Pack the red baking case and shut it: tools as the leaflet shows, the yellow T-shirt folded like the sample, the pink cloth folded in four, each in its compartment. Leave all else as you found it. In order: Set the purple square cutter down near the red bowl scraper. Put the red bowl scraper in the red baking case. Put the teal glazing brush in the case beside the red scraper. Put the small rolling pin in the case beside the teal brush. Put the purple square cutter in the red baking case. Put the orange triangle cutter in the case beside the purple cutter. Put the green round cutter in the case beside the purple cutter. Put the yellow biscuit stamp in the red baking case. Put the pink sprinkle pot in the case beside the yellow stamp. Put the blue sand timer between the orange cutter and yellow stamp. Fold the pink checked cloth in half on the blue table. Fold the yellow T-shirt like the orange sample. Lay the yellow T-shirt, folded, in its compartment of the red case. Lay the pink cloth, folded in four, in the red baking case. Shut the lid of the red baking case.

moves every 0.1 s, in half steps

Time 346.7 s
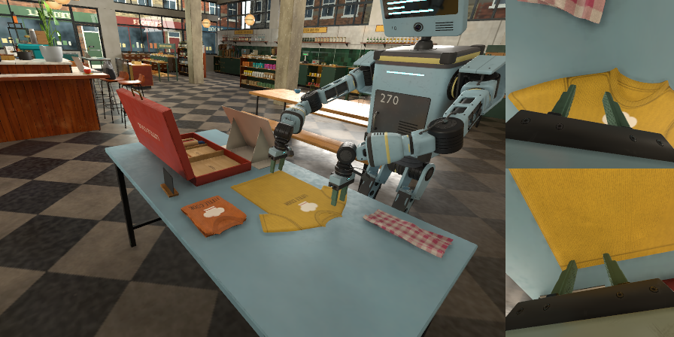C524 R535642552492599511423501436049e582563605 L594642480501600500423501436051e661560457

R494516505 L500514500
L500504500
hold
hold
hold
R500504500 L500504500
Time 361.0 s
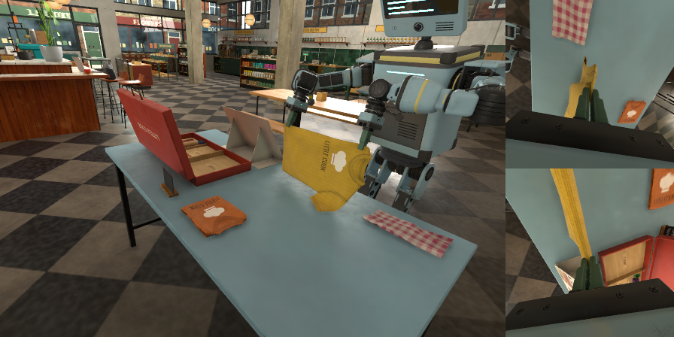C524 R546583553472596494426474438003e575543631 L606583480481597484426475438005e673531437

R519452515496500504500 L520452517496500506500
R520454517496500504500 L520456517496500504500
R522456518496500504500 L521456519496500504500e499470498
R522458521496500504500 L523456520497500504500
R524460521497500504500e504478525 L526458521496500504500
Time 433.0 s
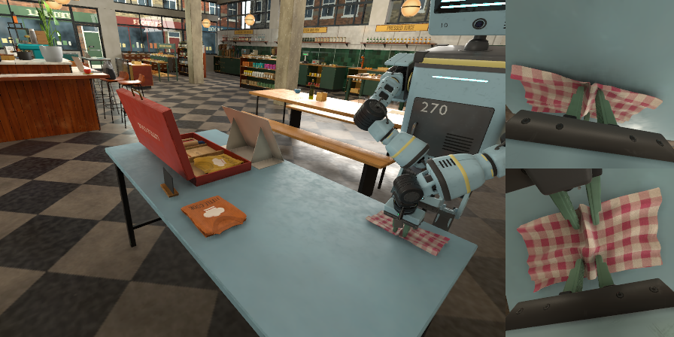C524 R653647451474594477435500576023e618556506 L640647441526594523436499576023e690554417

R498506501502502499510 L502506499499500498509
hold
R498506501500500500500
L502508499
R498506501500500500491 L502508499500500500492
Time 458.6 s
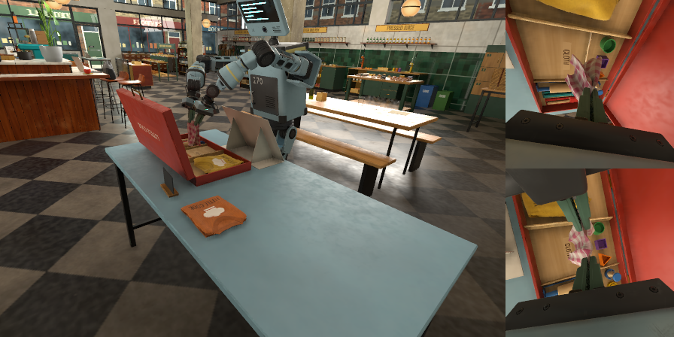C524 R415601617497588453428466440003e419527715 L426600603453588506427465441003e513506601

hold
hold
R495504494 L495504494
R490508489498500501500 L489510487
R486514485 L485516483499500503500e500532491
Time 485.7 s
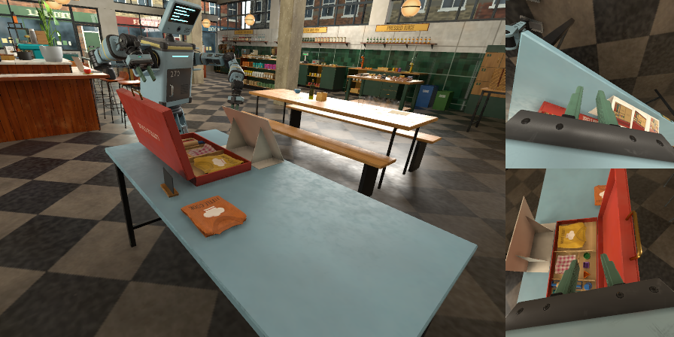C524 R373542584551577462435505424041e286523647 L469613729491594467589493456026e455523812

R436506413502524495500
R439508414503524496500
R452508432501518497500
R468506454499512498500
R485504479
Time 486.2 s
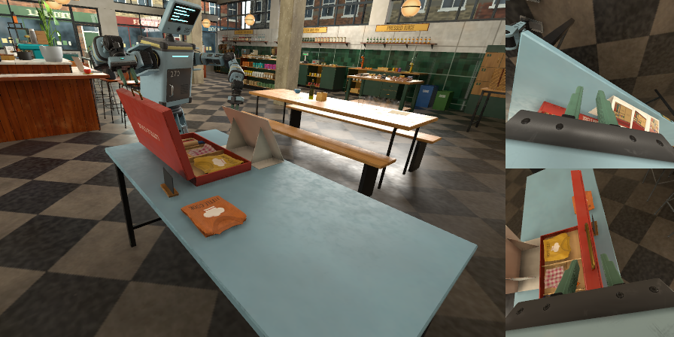C524 R360544566547576455424509436041e287523647 L469613729491594467589493456026e455523812

R496500496500502500500
R500500500
hold
R502502499500500500497
R505506497
R508512494500500500496
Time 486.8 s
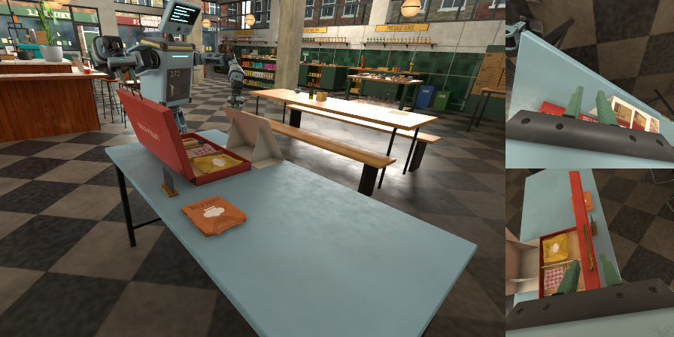C524 R360544565546576455424509436038e287523647 L469613729491594467589493456026e455523812

R512520487
R514526484500500500496
R516528483
R514526484
R512520487
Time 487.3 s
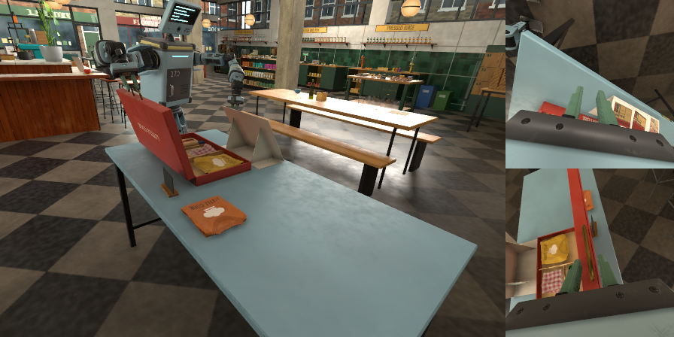C524 R364551561546576455424509436030e291522645 L469613729491594467589493456026e455523812

R507514492
R504506496
R502502499500502500497
R500500500500502500497
R500500500500500500489
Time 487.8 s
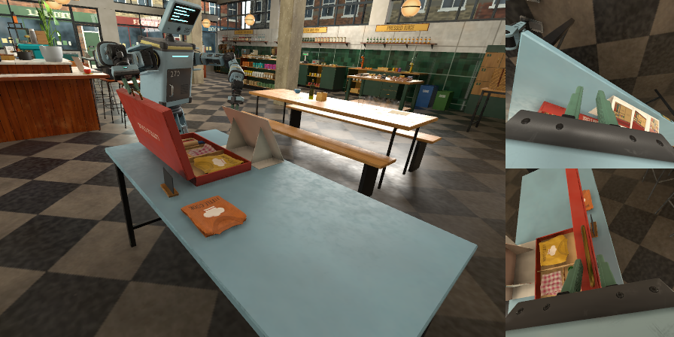C524 R365553560546576455423509437027e293522644 L469613729491594467589493455026e455523812

hold
hold
R500500500500500500492
hold
hold
hold
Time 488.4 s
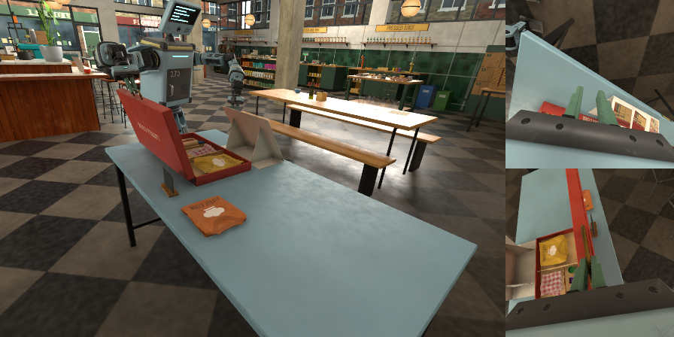C524 R365553560546576455423509437008e293522644 L469613729491594467589493456026e455523812

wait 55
R498500501498500501497
hold
R498500501500500500497
R500500500500500500497
R500500500500500500497
R498500501500500500497
hold
R498500501500500500497
hold
hold
R505496506502498499500
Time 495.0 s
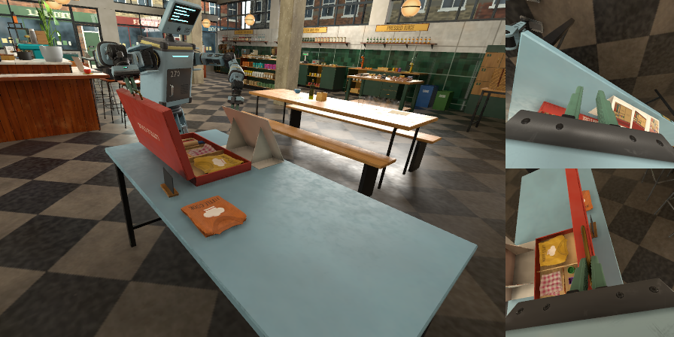C524 R365553560546576454423508437008e293522645 L469613729491594467589493456026e455523812

R513494513
R525488523
R530488529501498497500
R534488532
R533490530
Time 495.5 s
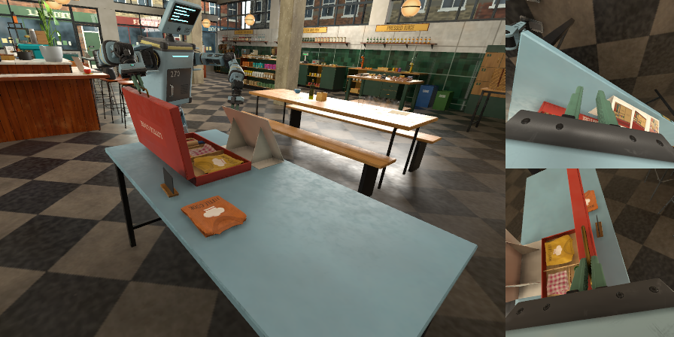C524 R372550566547576455423510437008e293522644 L469613729491594467589493456026e455523812

R533492530502498499500
R534492532504498498497
R532494533
R531494531502496499497
R532496533
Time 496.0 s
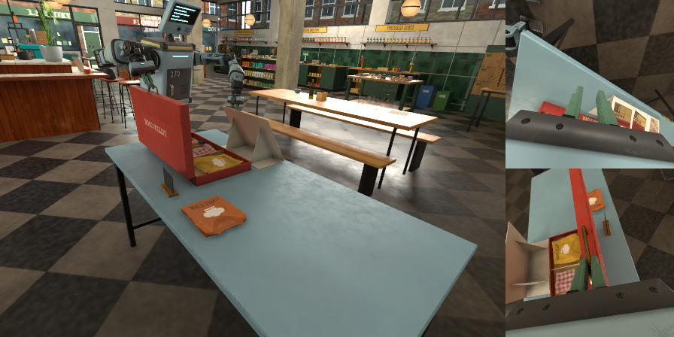C524 R381548574548576455423511437008e295521644 L469613729491594467589493456026e455523812

R532498533
R532498533502498499500
R532500533
R532502533
R532502533504496498500
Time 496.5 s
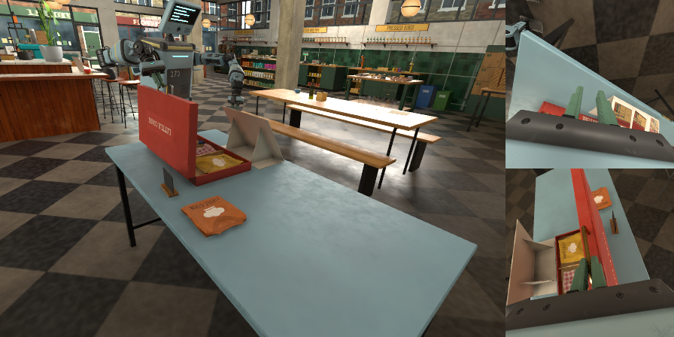C524 R391548582548575455423512437008e298521643 L469613729491594467589493456026e455523812

R532504533
R532506533
R532506533e514490497
R530508534
R530508534504496500500
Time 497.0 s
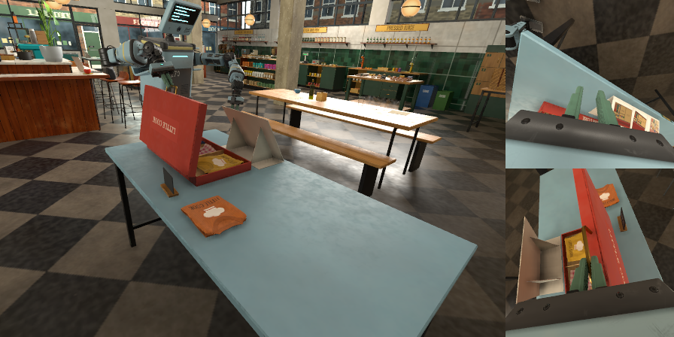C524 R399549588549575456423513437008e302519642 L469614729491594467589493456026e455523812

R530510532
R522508527
R514506520
R506504513
hold
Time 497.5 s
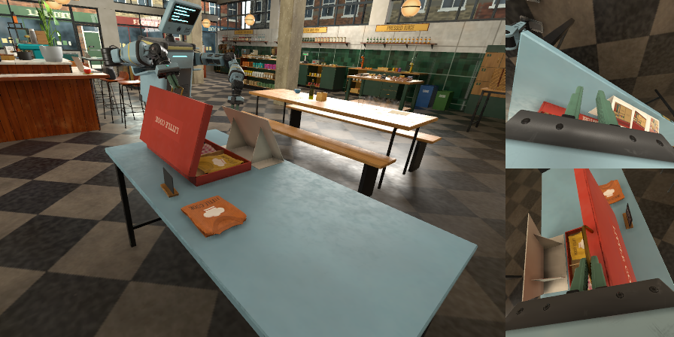C524 R405551593549576457424514437008e306519642 L469613729491594467589493456026e455523812

R496500506502498499500
hold
hold
R504504512
R512508519
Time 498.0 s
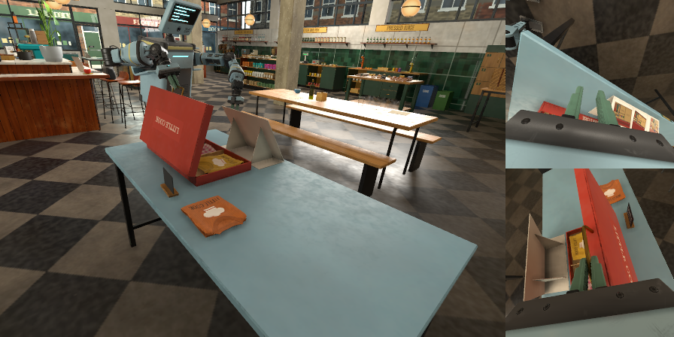C524 R406551594550575457424514437008e306519641 L469613729491594467589493456026e455523812

R520510526
R526514529
R528516533503496501500
R528516533
R528518533503496501500
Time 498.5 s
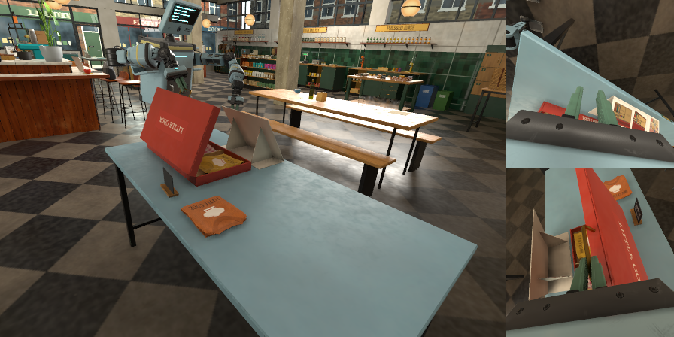C524 R413554600550575457423515437008e312519641 L469613729491594467589493456026e455523812

R526518534
R526520534504496500500
R526520534
R525520532e521496501
R525522532e521496501
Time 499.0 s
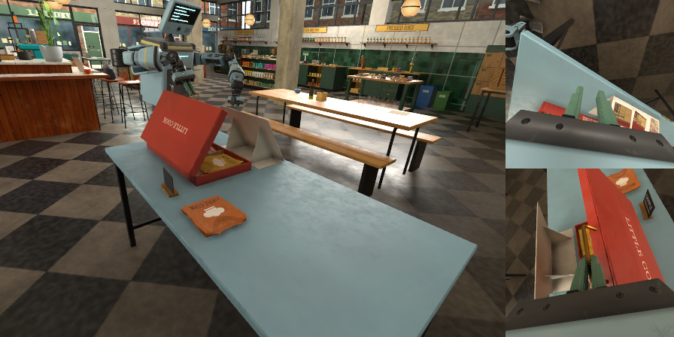C524 R422560608550576458424516437008e318520641 L470613729491594467589493455026e455523812

R523522533502496499500
R523524533
R523524533
R522526531504496500500
R522526531
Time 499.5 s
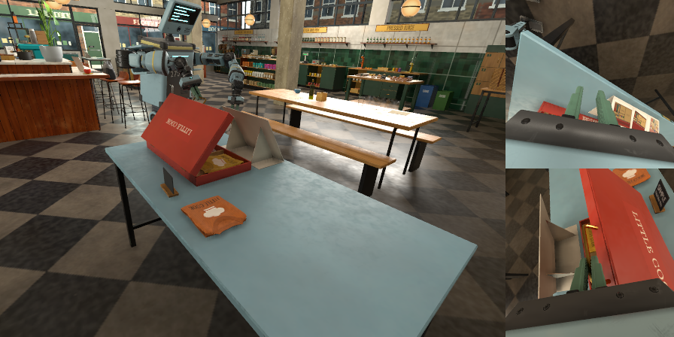C524 R430567614551575459424517438008e325521641 L470613729491594467589493455026e455523812

R522528531504496498500
R522528531
R522528529504496498500
R520530530
R519530529504496498500e520504504
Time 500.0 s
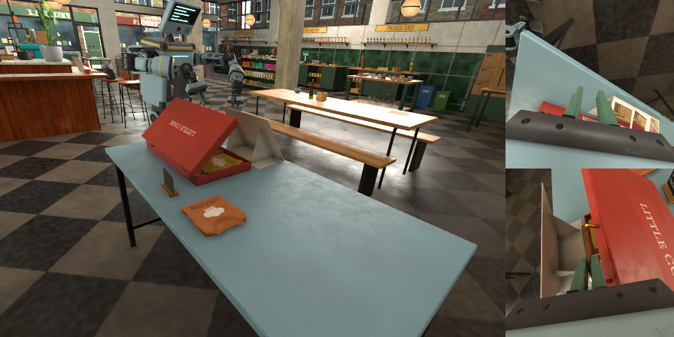C524 R437575621553575460424520438008e331524642 L470613729491594467589493456026e455523812

R519530529
R518528527504496498500
R514526524
R508516516
R502508513
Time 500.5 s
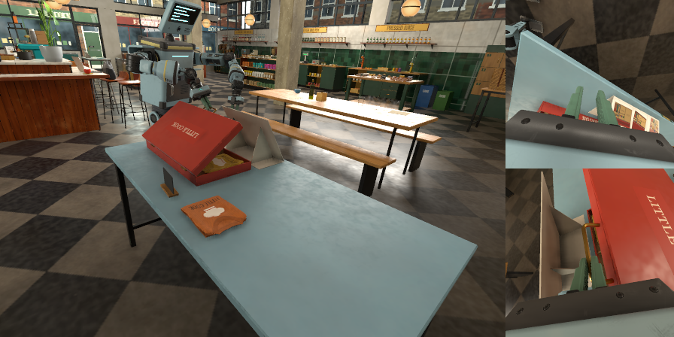C524 R441582624554575461425522438008e337526643 L469613729491594467589493455026e455523812

hold
hold
hold
R503504510503498501500
R510510511504498500500
R514514515504498498500
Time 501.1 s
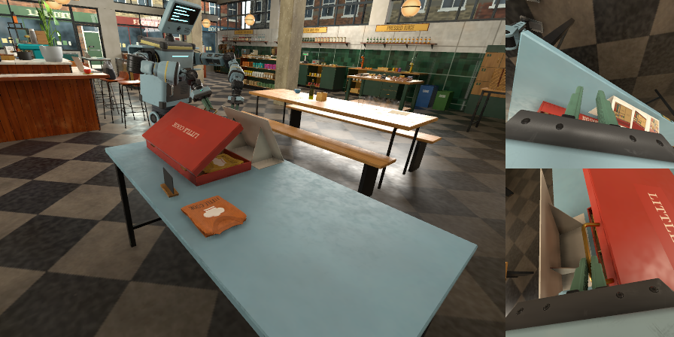C524 R442583625554575462424522438008e338527643 L469613729491594467589493455026e455523811

R515518517
R516522519501498497500
R516522519503498496500
R516522519
R516524519
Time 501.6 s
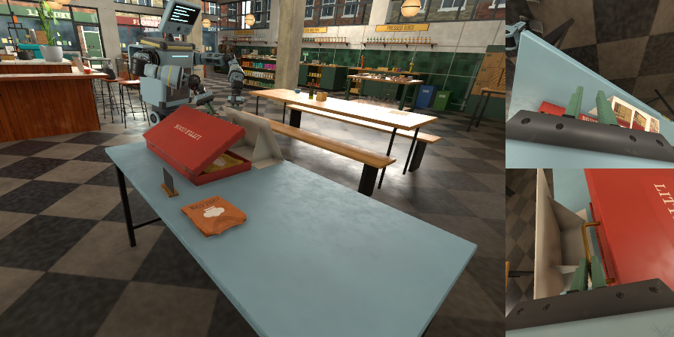C524 R446590628555575462425524439008e342530644 L469613729491594467589493455026e455523812

R516524519
R516524519e519506506
R513524518
R513522518
R513524518
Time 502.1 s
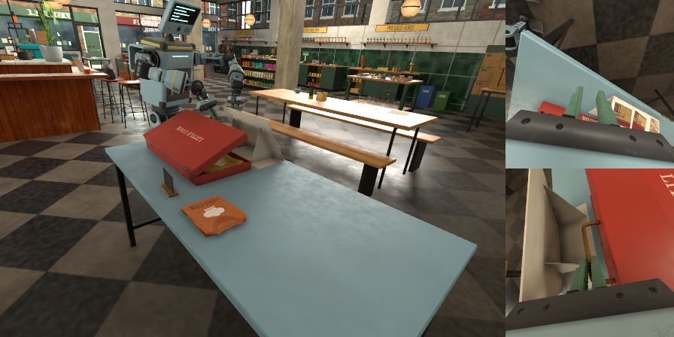C524 R450598631555575462425524439008e347534646 L469613729491594467589493456026e455523812

R513524518
R511518517
R509510513
R506502513
hold
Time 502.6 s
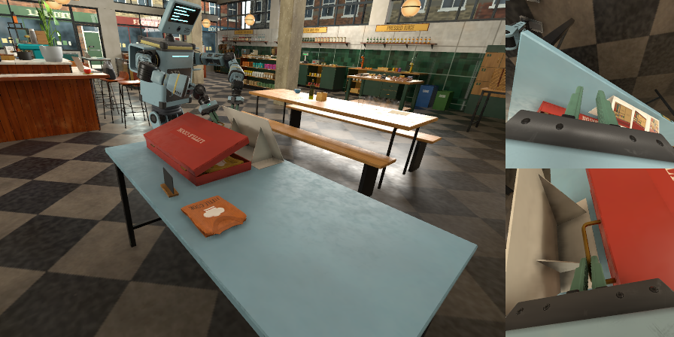C524 R451604633555575462425524439008e350537648 L469613729491594467589493455026e455523812

hold
R505496511
R508498512
R511500513
R513500513
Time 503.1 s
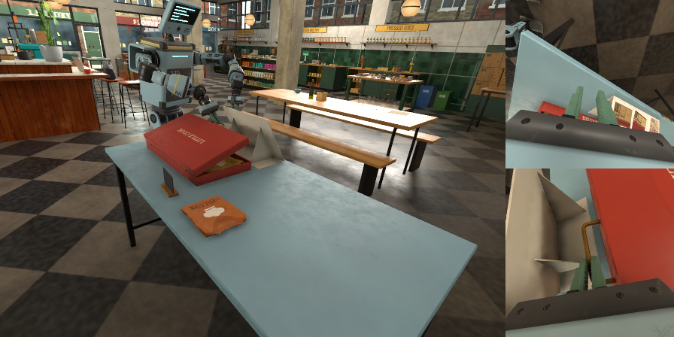C524 R452605633554575462424524439008e351537648 L469613729491594467589493455026e455523812

R514500515499496498500
R513500513
R500498500500500500500
hold
hold
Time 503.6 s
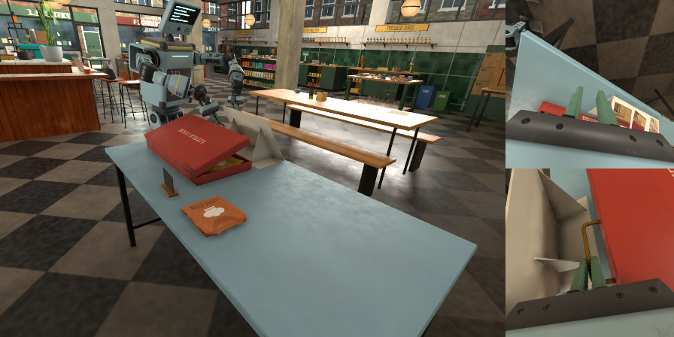C524 R453606634554575462425523439008e351538649 L469613730491594467589492456026e455523812

hold
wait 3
R500502500
R501508502
R504510503
R502510504
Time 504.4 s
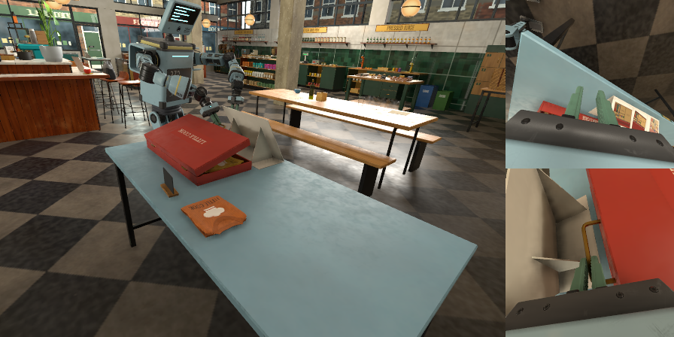C524 R453608634554575462424523439008e352539649 L469613729491594467589493456026e455523812

R501508502498500501500
R501510502
R501510502
R501510502
R501510502499500503500
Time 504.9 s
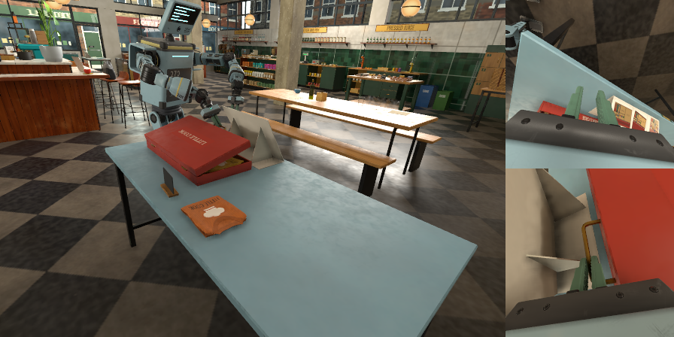C524 R454610635554575461424522438008e354541650 L469613729491594467589493456026e455523812

R501510502
R502510504
R502510504
R501508502498500501500
R501508502
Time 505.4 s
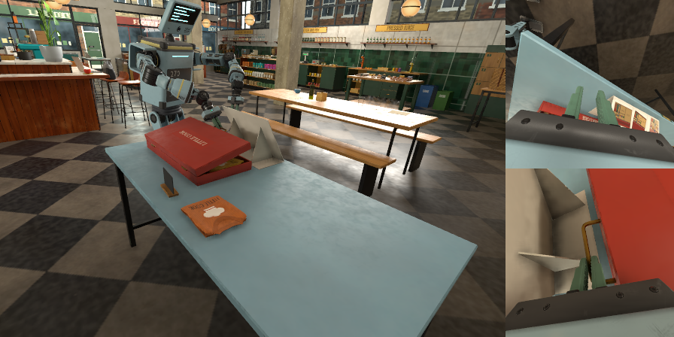C524 R454613635552576461424521438008e355542651 L469613729491594467589493455026e455523812

R501508502498500501500
R501508502
R502510504499500503500
R502510504497500504500
R501508502
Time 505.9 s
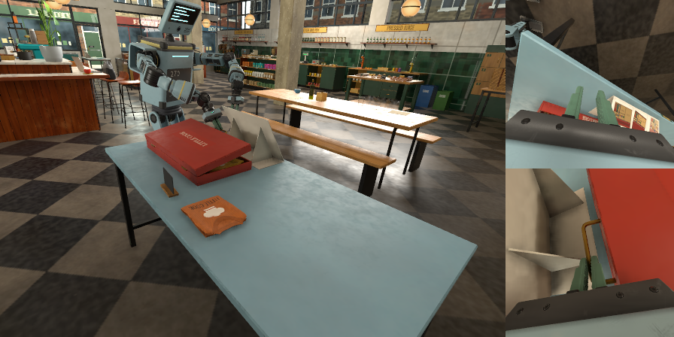C524 R455617636551576459424518438008e357544653 L469613729491594467589493455026e455523812

R501508502499500503500
R501508502499500503500
R502510504497500504500
R502510504e512498505
R502508504499500503500
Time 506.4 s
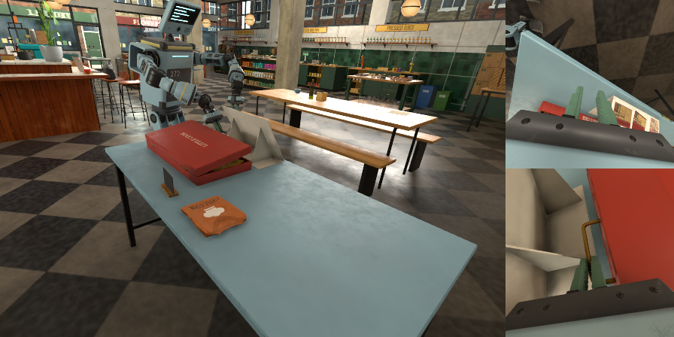C524 R455620636549576458423515438008e360545654 L469613729491594467589493456026e455523812

R501506502499500503500
R501508502497500504500
R502510504
R502510504497500504500
R502508504
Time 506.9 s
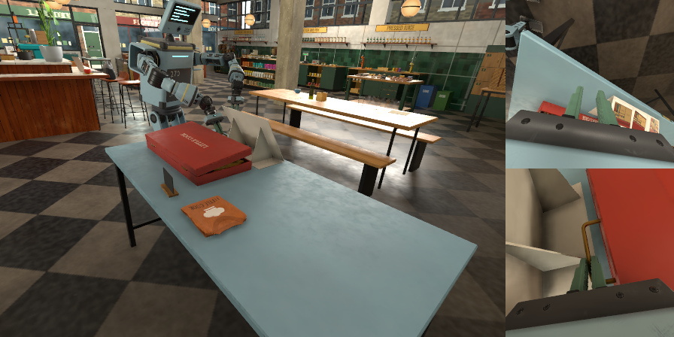C524 R456622636547577456423512437008e362546656 L469613729491594467589493456026e455523812

R502508504496500502500
R502510504496500502500
R502510504497500504500
R502508504
R502508504498500501500
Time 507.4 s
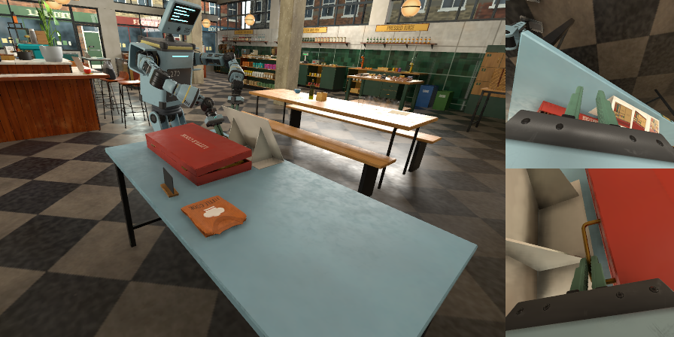C524 R456625637544577454423507437008e364548658 L469613729491594467589493456026e455523812

R502510504497500504500
R502510504
R502508504498500501500
R502508504498500501500
R502510504498500501500
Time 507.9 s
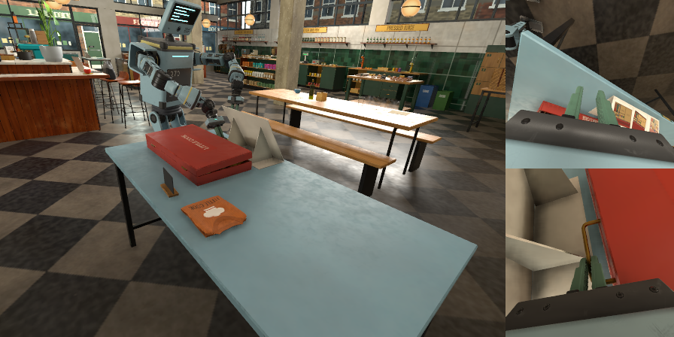C524 R456629637542577453422504437008e366550660 L469613729491594467589493456026e455523812

R502506504498500501500
R502502504
hold
hold
hold
R504500503500500500500
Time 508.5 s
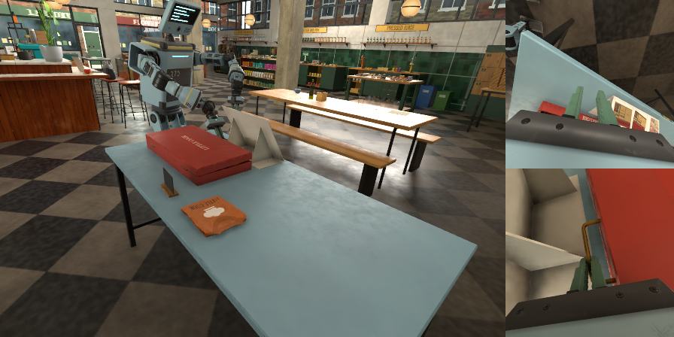C524 R456630637542577452422503437008e366550661 L469613729491594467589493455026e455523812

R504504504498498501500
R504504504
R505504506
R505504506500498500500
R505504506
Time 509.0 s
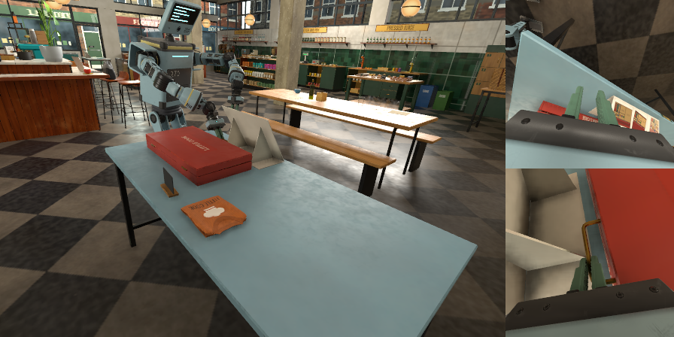C524 R456632637541577451422501437008e367551662 L469613729491594467589493455026e455523812

R504504504500500500500
R505504506
R505504506500498500500
R505504506500498500500
R505504506
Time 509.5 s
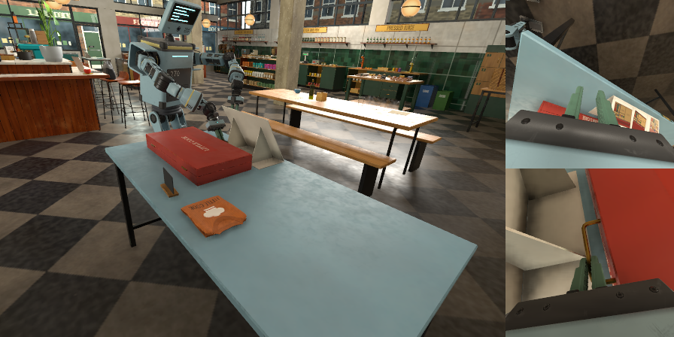C524 R456633637540577450422500437008e368552663 L469613729491594467589492455026e455523812

R505506506498498501500
R503500501500500500500
R504500503
hold
hold
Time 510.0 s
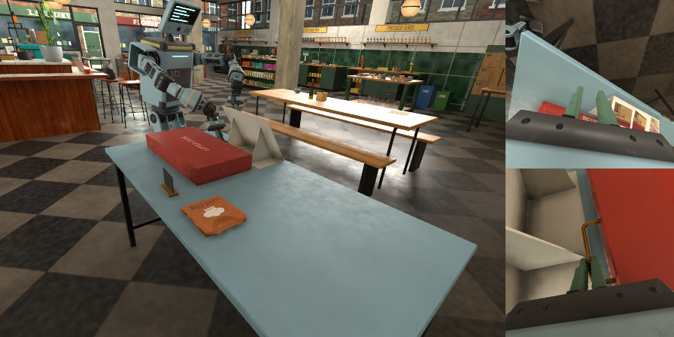C524 R456633637540577450422499437008e368553663 L469613729491594467589493456026e455523812

hold
hold
R500500500500500500500
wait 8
R500500500500500500512
hold
hold
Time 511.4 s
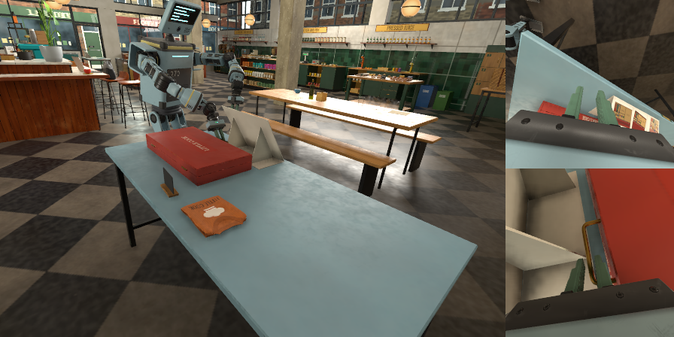C524 R456633637540577450422499437020e368553663 L469613729491594467589493456026e455523812

hold
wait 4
R497494504
R495484512
R492472520
R484464526
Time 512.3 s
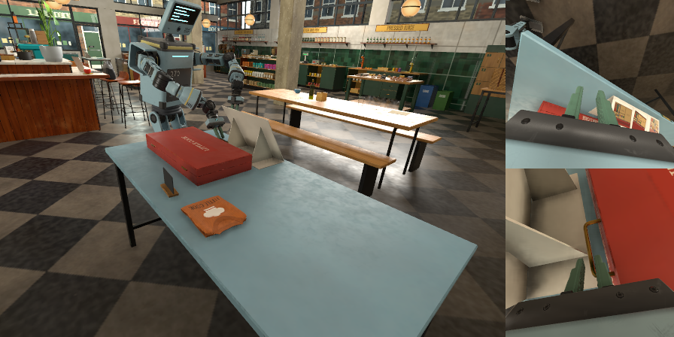C524 R455629640540577450422499437020e367551661 L469613729491594467589493455026e455523812

R479460529500498500504
R473460527
R471460526500500500508
R468464525e478474478
R465464524501500502507
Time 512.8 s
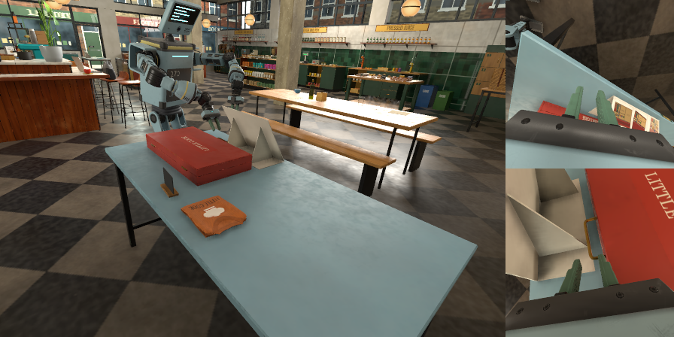C524 R447618648540577450423499436038e359544654 L469613729491594467589493456026e455523812

R461464524
R460466522500502500507
R460468522500500500500
R460468522504498503505
R460466522506498504500e471474483
